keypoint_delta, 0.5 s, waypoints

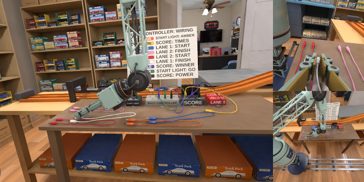R -284 275 707, -86 47 20, 23 0 97, 11. Base. Camera 303, -2 25 97, 100 7 0

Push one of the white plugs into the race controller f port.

R493360525570582494565581473 B500500500
